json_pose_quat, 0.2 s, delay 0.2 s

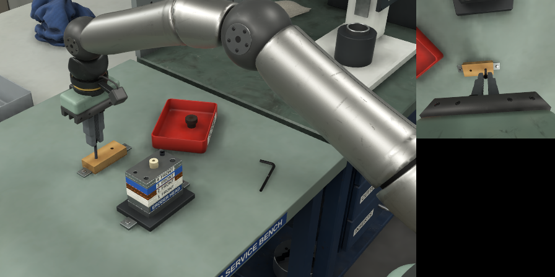R 751 2 75, 7 0 -100, -1 100 0, 9. Camera -35 583 741, 53 -63 -58, -77 -64 0
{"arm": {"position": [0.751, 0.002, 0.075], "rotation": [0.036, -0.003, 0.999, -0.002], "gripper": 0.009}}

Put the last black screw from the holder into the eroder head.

{"arm": {"position": [0.747, 0.004, 0.096], "rotation": [0.034, -0.022, 0.999, -0.003], "gripper": 0.000}}
